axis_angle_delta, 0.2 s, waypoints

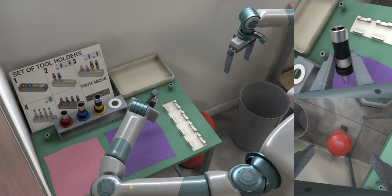R 526 -283 209, 0 0 -100, 0 100 0, 128. L 631 165 128, 39 -52 -76, -91 -37 -21, 34. Base. Camera -102 800 1366, 49 -42 -77, -64 -77 1

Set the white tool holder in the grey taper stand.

right position: 0.0 0.0 0.0; rotation: -0.47 -0.88 -0.06 0.1
left position: 5.1 5.4 2.3; rotation: -0.84 -0.27 0.47 21.0; gripper: 2.4
base: 0.0 0.0 0.0
